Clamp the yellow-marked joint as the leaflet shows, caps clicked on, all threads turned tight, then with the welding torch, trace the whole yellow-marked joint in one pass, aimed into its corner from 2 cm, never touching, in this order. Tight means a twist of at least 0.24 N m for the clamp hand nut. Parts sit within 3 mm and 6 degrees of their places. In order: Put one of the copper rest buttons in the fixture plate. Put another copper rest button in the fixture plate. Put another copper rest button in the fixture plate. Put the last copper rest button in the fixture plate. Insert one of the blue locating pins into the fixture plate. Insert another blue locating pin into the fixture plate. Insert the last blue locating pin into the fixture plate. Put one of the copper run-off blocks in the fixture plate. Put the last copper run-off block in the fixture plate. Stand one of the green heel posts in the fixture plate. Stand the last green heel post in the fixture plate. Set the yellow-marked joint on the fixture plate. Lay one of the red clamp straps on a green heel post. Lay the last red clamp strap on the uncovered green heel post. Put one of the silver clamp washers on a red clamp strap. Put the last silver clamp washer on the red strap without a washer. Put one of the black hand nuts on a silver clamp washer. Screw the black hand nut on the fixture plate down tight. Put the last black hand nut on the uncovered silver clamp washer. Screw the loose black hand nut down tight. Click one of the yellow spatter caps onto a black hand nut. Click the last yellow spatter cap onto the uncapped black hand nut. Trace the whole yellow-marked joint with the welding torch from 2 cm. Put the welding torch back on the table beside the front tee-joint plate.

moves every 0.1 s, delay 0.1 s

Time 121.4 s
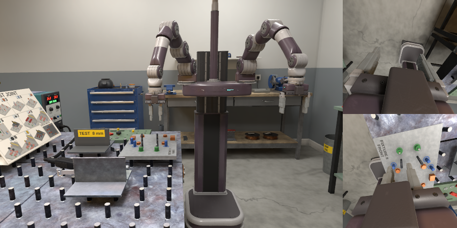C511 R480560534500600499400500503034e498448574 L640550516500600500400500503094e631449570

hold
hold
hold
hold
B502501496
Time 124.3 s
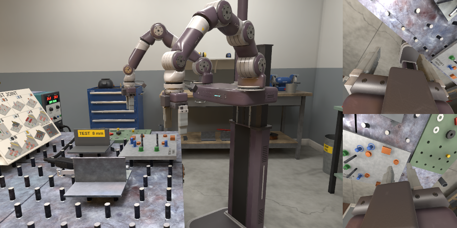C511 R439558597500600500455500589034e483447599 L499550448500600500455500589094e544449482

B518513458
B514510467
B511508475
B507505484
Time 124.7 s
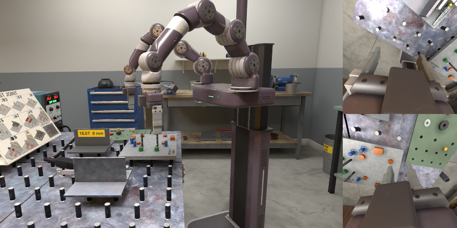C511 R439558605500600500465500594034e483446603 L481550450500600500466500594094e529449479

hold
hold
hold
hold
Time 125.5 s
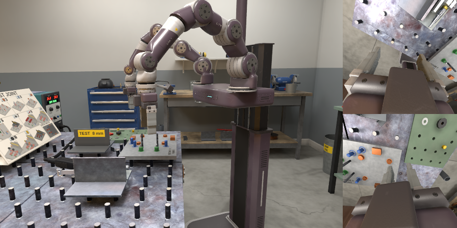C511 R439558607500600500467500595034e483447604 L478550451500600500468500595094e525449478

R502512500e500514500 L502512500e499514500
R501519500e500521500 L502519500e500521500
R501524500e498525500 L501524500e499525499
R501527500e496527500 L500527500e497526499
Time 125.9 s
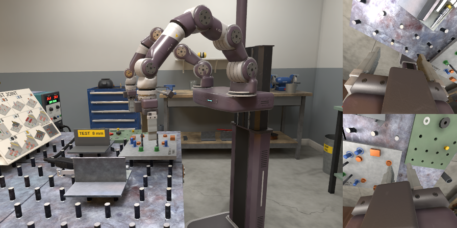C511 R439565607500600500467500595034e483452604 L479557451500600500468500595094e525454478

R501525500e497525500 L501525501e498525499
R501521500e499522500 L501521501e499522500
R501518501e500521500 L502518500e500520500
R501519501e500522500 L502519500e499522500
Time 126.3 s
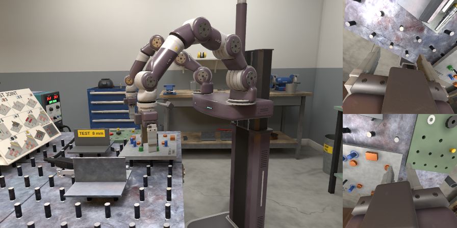C511 R439575606500600500467500595034e482462604 L478567451500600500467500595094e525464478

R501521500e499523500 L501521500e499523500
R501520500e499522499 L500520500e499523500
R501519500e500521500 L501519500e499521500
R501520500e500522500 L501520500e500522500
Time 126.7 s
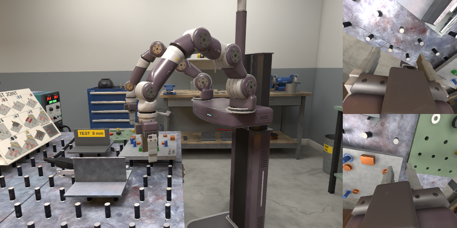C511 R439584607500600500467500595034e482470604 L478576451500600500468500595094e525473478

R501519500e500522500 L502519500e500522500
R501513500e502518499 L501513500e501518501
R501506500 L501506500e501510501
hold
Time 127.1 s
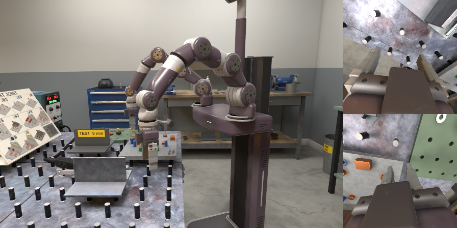C511 R439591607500600500467500595034e483479604 L479583451500600500467500595094e525481478

R501499500
hold
hold
R495498497500495502500 L495500509500499502500
R489496493500490503505 L489500520500499505495
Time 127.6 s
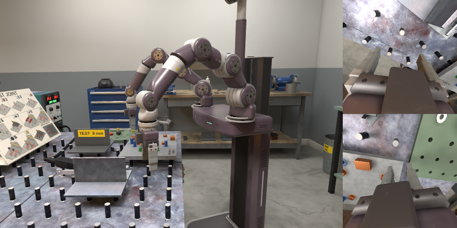C511 R439591607500600500467500595034e483479604 L479583451500600500467500595094e526482478

R482494489501484505500 L482499534500498509500
R477493486502479507504 L476498543500498511494
R473492483503476508500 L472498548501497512500
R470491482503474508503 L471498550501497513496
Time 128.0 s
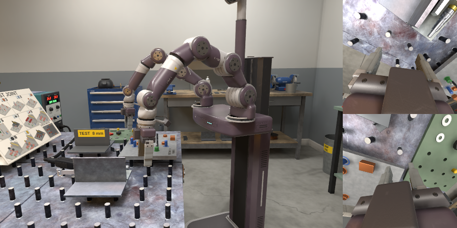C511 R432589602493600500448496585043e483480601 L471583463489599499465497594086e525479485

R469491481504473508500 L470498551501497514500
R470491481504474509504 L471498552502498514497
R470490481505474509500 L470497551502498514500
R470490481506474509504 L471497551502498514497
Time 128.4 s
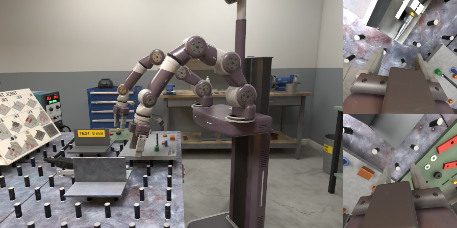C511 R419586595482598501421485560050e481482596 L459582484471596500463489592079e523478496

R469490481507474509500 L470497551502497514500
R470491482508475509504 L471497550502497514496
R474491483507478508500 L474497545502498512500
R478492486507481507500e497506495 L477496540502499511500e495510521
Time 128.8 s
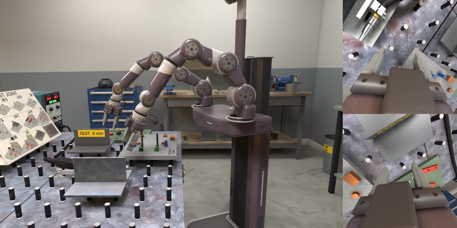C511 R406582587470595501408471525058e479486592 L447582505454589500462480590072e521479507

R479492486507482506503 L478496539502499510497
R477492485508480507500 L476496545501498511500
R473491482510478508504e494515491 L473498551501497513497e522552525
R471490481511477509500 L472497553499496514500
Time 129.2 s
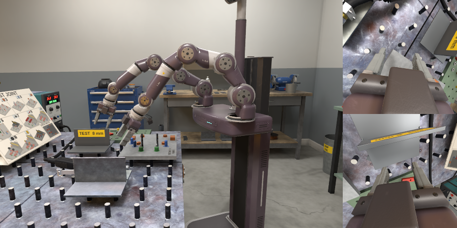C511 R396579581461592501408462495061e477490589 L436581521442582504465471589069e519485515

R469487481512476509504 L471495554500496517497
R471492482513476509500 L472499553502497516500
R470490481513477509503 L471496550503498514500
R472490482513479509500 L473499548503498513500
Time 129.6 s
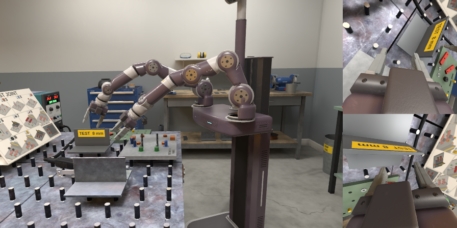C511 R383576574451587501421456458069e474497585 L424580543427569501467464587063e526508525

R475491483513481508500 L475501545502499513500e489538524
R481492487510486507500 L481501536502499511500
R487494491507490505500 L487501525502500508500e492520514
R494496495504495503500 L494499512501500505500e495511507
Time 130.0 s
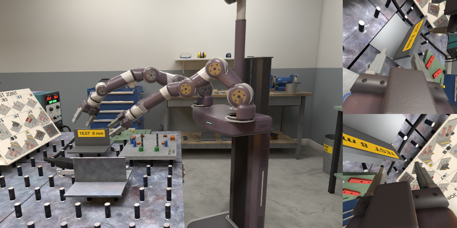C511 R372573567442582501440459431072e471507581 L414580561418557501471456585063e522523535

Le497504502
hold
L501499499
hold
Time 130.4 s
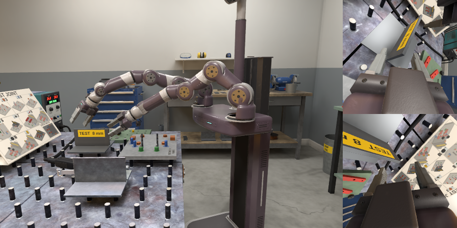C511 R370572566440580502445460427072e471510581 L412581565415553502473454585063e521525536

hold
L501498499
L501497499
hold
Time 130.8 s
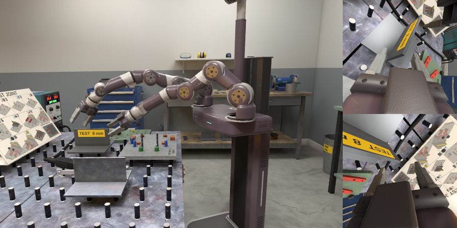C511 R370572566440580502444460427072e471510581 L412581565415553502473454585063e521526536

hold
hold
R503504500 L496501500
R503510500 L491503500e489504502
R504517500 L485506501e483504503
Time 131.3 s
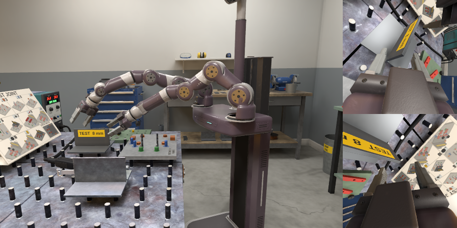C511 R370573566440580502445460427072e471510581 L411580565415553502473454585063e520526537

R504521499 L482507501500501501500
R504520499 L483507501e482507503
R503516499 L486505501
R503514500 L488505501
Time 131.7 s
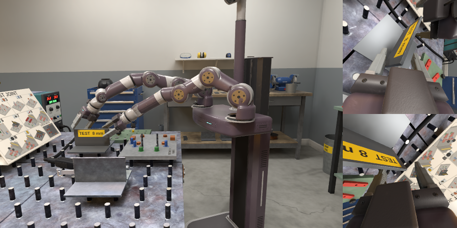C511 R371581566440580502444460427072e470513580 L404584565415553502473454585063e513528538

R503514500 L489506500
R502513500 L489506500
R502510500 L491505500
R502506500 L496503499
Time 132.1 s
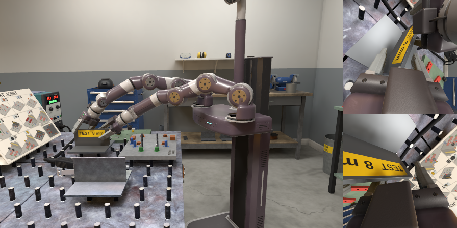C511 R371587566440580502444460427072e470516580 L399586566415553502473454585063e508532539

hold
hold
R502498499500500501460 L502498500501500500460
R502498499500500500460 L501498500501500500460
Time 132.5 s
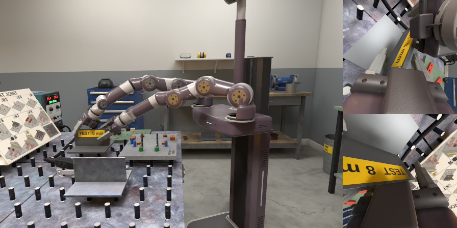C511 R371589566440580502444460427072e469517580 L397588566415553502474454585063e507534539

R502499500500500500460 L501499499500500500460
R502498500500500500463 L502499499500500500469
hold
R501495500 L502496499
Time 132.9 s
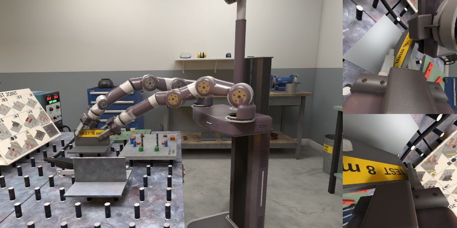C511 R371589566440580501446461426037e469517580 L397587566415553503474454585029e507534539

R502492500 L502492499
R502488500 L502489499
R502484500 L502485499
R503478500 L503480500
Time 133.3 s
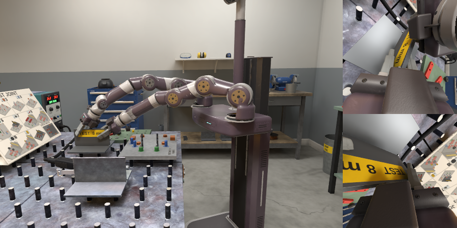C511 R371589566441580502446462425036e470516580 L397587566415553503475455586029e507533539

R505470500 L505474500
R507463499 L506467500503497502500
R509462499 L508466500
R513459500 L510467500
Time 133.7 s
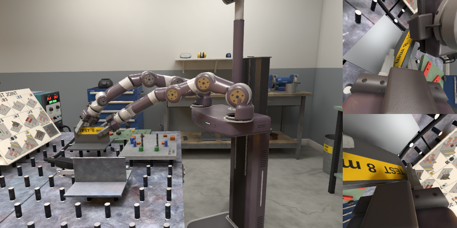C511 R372584567441580502447462425035e471510581 L397582566415553503476456586029e508527539

R516462502 L511468502
R520468503 L515471503
R525476504 L520475504
R530482506 L525480506
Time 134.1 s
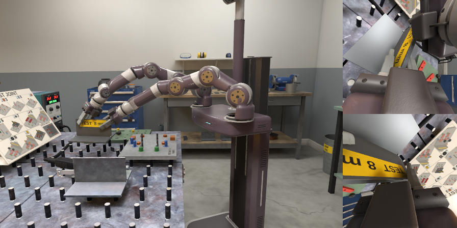C511 R376573568440580501447462424034e474498582 L401573567415553504476456586029e512518539

R533488507 L528484507
R535491507 L530488508
R535492507 L530489508
R535492507 L530489508
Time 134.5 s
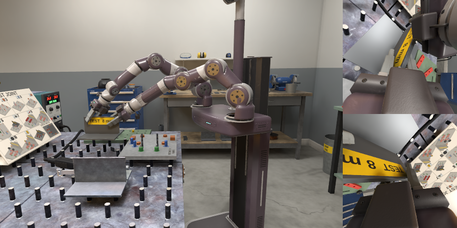C511 R387571571440580501447461425033e480486583 L412571570416554504476456586030e520512539

R535492507e509487502 L531490509e517489503
R535492507e511485503 L531489509
R535492508 L532490509
R535492508 L532491509
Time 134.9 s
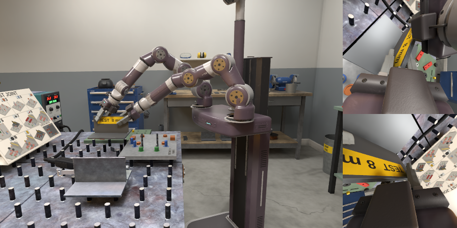C511 R399571574440580501447461424033e487478585 L425570573416553503475456586029e529509539

R535493508 L532492509
R533494507 L532490508
R530494507 L529489508
R524494506 L523490507
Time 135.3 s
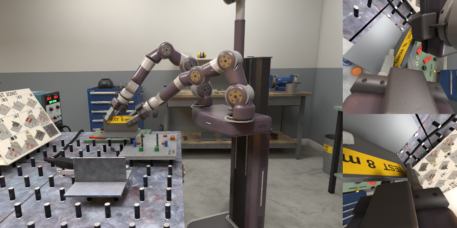C511 R412570577440580501448461424033e495473587 L437570576415553503475455586029e538506539

R517494504 L517490505
R510493502 L509490503
hold
R502493500
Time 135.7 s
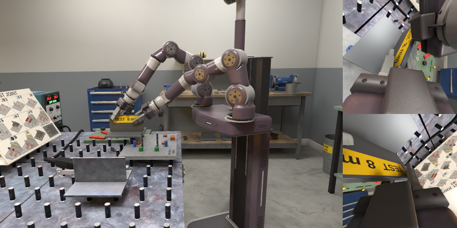C511 R419570579440580501447461424034e500472588 L444570578416554503475456586029e542505538

L502490501502497501500
hold
hold
B499500500
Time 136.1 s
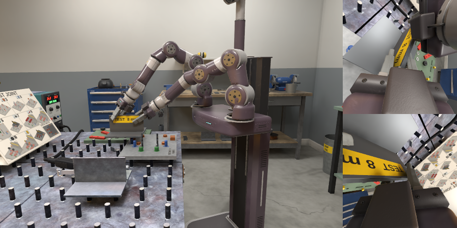C511 R419570579440580500447461424034e500472588 L444570578416554503475456586029e542505539

B492503500
B479508500
B464514500
B453518500
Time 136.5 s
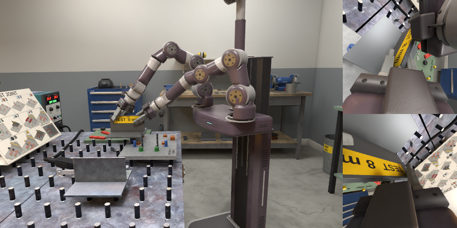C511 R421571579441580501447461424034e504472588 L447571578416554503475456586029e546505539

B447520500
B447520499
B451519499
B462515500
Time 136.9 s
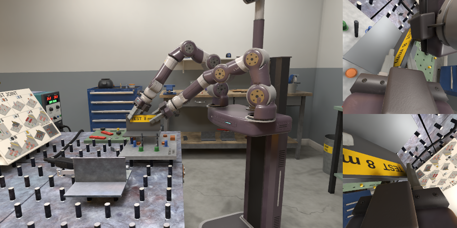C511 R446570578440580501447461424034e526472588 L471569578415553503475456586029e568505538

B476509500
B490504500
hold
hold
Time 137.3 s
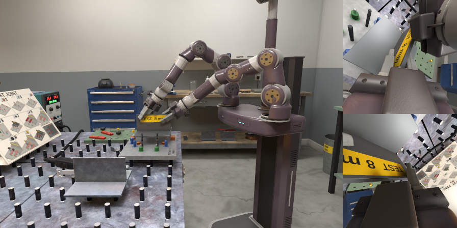C511 R458570578440580501447461424034e537472587 L483569578416553503475456586029e579505538

hold
hold
hold
hold
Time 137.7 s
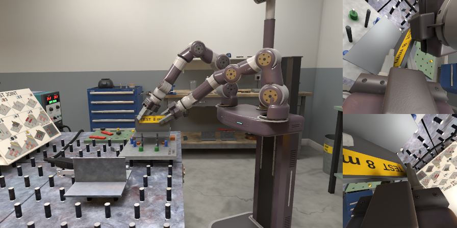C511 R456571578440580501447461424034e538472587 L482570577416553503475456586029e580505538

hold
R502497502500500500500 L501500502500500500500
R503500504501499500500 L501503505501499500500
R503502504 L502504504
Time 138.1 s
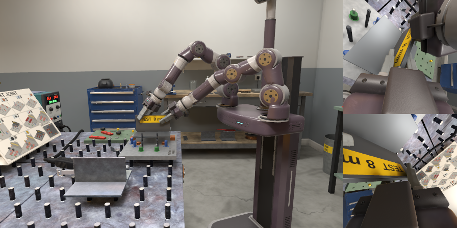C511 R456571578440580500449462423033e538472588 L482570578416553503476457587028e579506538

R502502502 L501500502
R503501499 L502500499
R503501498 L503500498
R503499499 L503498499
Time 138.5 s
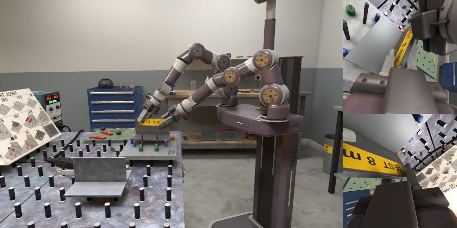C511 R456575579441581500450464421032e536475588 L481575579416554503476457587028e578509539

hold
hold
R504492499
hold
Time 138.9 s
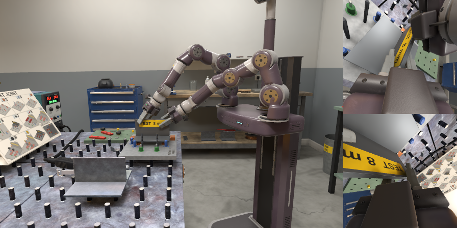C511 R456576579441581501450464421032e536477588 L481576579416554503476457587028e578510539

R503494498 L503494499
R503495498498503501500 L502494499502497500500
R503496498 L502495499
R503497498498503501500 L503496499
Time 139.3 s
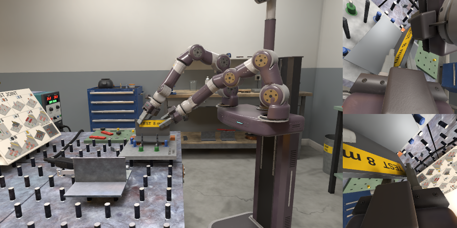C511 R456577579441581500450464421032e536477588 L481576579416554503476457587028e578510539

R504496499498503501500 L503497499
R504496499 L503497499
R504495499498502501500 L503497499
R504495499499501500500 L503498499502498500500
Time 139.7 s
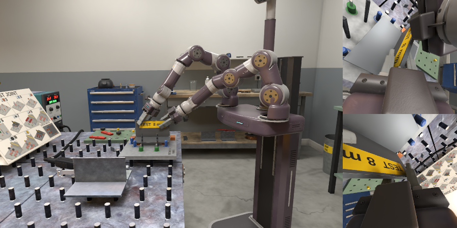C511 R455578579441581500450464421032e535478588 L481577579416554503475457587028e577511539

L503498499501499499500
R504495499499501500500 L503500498
L503501498501499499500
R504496499499501500500 L503502498501500499500
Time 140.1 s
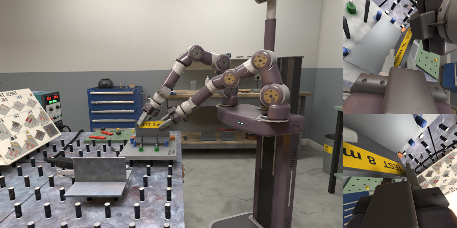C511 R456578578442581500452465420031e535478588 L481578579416554503476458588027e577511540

R504496499499501500500 L503504498500500499500
R504497499499500500500 L503505497500500499500
R504497499499500500500 L503507497
R504498499 L502508497501500498500
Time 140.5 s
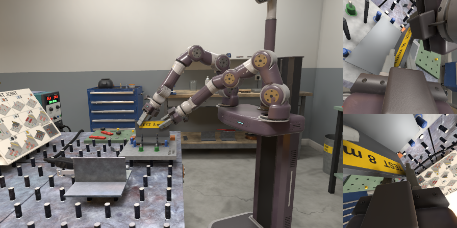C511 R456578578442582499454466418030e534478588 L481578579416554503477460589027e577511540

R504498499499501500500
hold
L502508497501499499500
hold
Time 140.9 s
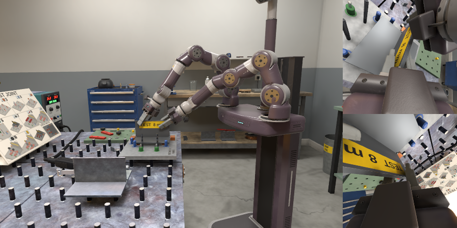C511 R456578578442581499455467417029e534478588 L481578579416554503478461589026e576511540

hold
R502504499498502499531 L501510497502499499524
hold
hold
R502502500
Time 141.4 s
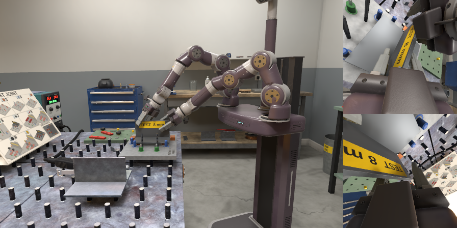C511 R455579578442582499454466418060e533479588 L481580578417555503477460589050e576512540

R503498500 L504499499
R503490500 L509495499
R502480499e501493500 L514490499e507487498
R501471499e505494501 L518486499e509480499
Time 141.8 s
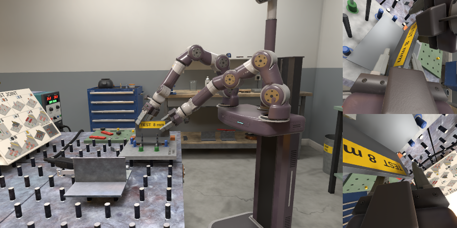C511 R456577578443582499453466418060e534477588 L483579578417555504477459588050e577512539

R502466499e509493502 L519484499e510478498
R503466500e510492502 L521483497e510477498
R503470500500500500500 L522484495499499499504
R504479502498503500500 L521485492497499498500
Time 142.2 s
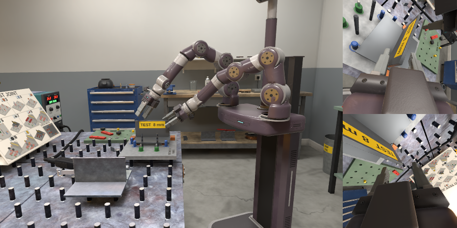C511 R456564578443582499453466419060e540472589 L491573577416555504477459588050e581503538

R507490505496506499500 L521487488496499496508
R512496511492512497500 L520491480494498494500
R517498517488518495497 L520495472492497493500
R521499521485523494500 L521498465490496490500
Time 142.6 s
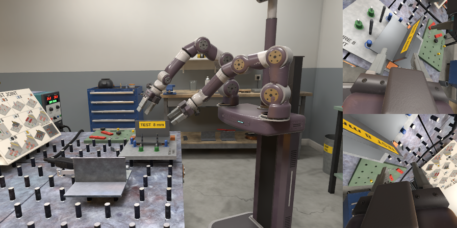C511 R459560582445583499442461428059e543467591 L499569571420560499473466590062e586495535

R523500523485525494500 L522497461489495488500
R525500524485527494500 L524497458489495487500
R525499524485528493500 L525498457488495487503
R524499524485528493500 L525498457488495486500
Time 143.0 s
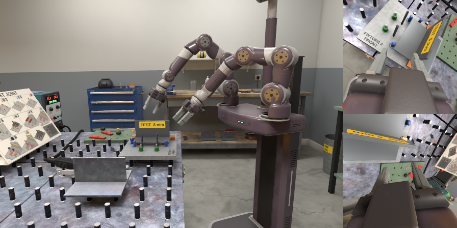C511 R468560591451587499419454464057e547463595 L507568556430570485464484592062e589485531

R524500525486528493500 L525497456488495485500
R525500525487528493500 L525497456489495485500
R525500525488528493497 L526497456489495484503
R524500524489529493500 L526497456489495483503
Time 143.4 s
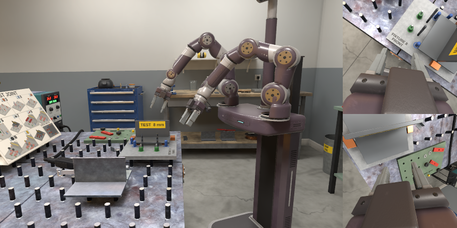C511 R478560601459591499409460508057e552460599 L517567538447579469458507591063e591477526

R525501524489529493500 L526497457491496482500
R524500525490529493500 L526497458493496482500
R525500525490530493496 L527497459495497483500
R525499525491530493500 L527497459498498484500
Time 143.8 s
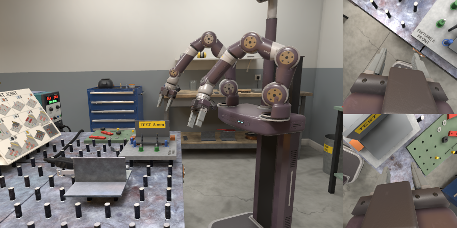C511 R488561611468595499418473551053e556458603 L527566521468585458458527587065e591472522

R525500525492530493500 L526496460501498485500
R525500525493530493500 L525496461505498486500
R525500525493531493500 L525497462507499487500
R524499525494531493497 L525497462509500489500
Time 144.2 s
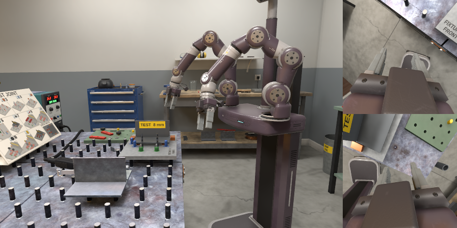C511 R498561622476597499446487583053e559457606 L537565505487591461462532587065e594467515

R525500525495531493500 L524497463511501491500
R525500525496531492500 L524497463512501493500
R525500525496531492500 L523496463512501494500
R525500525497531493500 L522496464512501496500
